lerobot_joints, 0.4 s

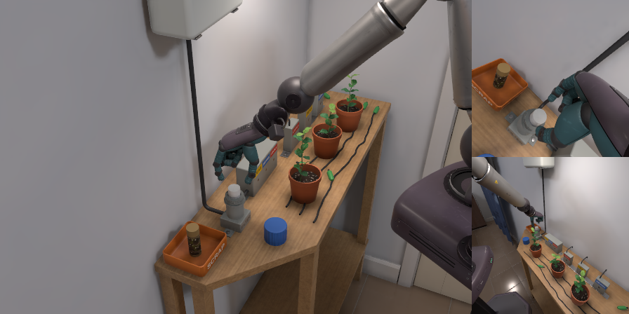R joints -23 25 23 111 1 4 -7, 407 382 141, -3 12 -99, 67 74 7, 29, tips 15 16 125, 15 77 126, 6 43 74, -10 41 66, -21 39 59. Torso joints 688. Camera -359 847 851, 69 -42 -59, -55 -84 -4
{"j1.pos": -23.4, "j2.pos": 25.2, "j3.pos": 22.6, "j4.pos": 111.3, "j5.pos": 1.5, "j6.pos": 4.4, "j7.pos": -6.9, "grip.pos": 30, "thumb_x.pos": 15.0, "thumb_y.pos": 16.2, "thumb_z.pos": 124.5, "index_x.pos": 15.3, "index_y.pos": 77.2, "index_z.pos": 125.8, "middle_x.pos": 6.2, "middle_y.pos": 43.4, "middle_z.pos": 74.3, "ring_x.pos": -9.8, "ring_y.pos": 40.5, "ring_z.pos": 65.7, "little_x.pos": -21.1, "little_y.pos": 38.8, "little_z.pos": 58.9, "t1.pos": 688.1}

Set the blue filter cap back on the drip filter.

{"j1.pos": -16.2, "j2.pos": 25.7, "j3.pos": 30.7, "j4.pos": 108.5, "j5.pos": -0.9, "j6.pos": 10.6, "j7.pos": -13.4, "grip.pos": 31, "thumb_x.pos": 15.0, "thumb_y.pos": 16.0, "thumb_z.pos": 124.5, "index_x.pos": 15.3, "index_y.pos": 77.0, "index_z.pos": 125.7, "middle_x.pos": 6.5, "middle_y.pos": 43.3, "middle_z.pos": 74.4, "ring_x.pos": -9.8, "ring_y.pos": 40.5, "ring_z.pos": 65.9, "little_x.pos": -20.8, "little_y.pos": 38.9, "little_z.pos": 59.0, "t1.pos": 688.0}
